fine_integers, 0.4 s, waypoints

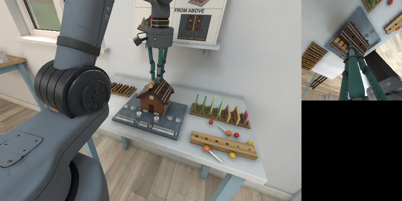R 573 -38 992, 0 0 -100, -1 -100 0, 25. Base. Camera 48 -207 1248, 77 29 -56, 36 -93 1
57344,-3821,99212,31413,-225,10,2478,0,0,0

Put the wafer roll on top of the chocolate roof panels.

57344,-3665,98718,31399,-79,65,2114,3,67,1
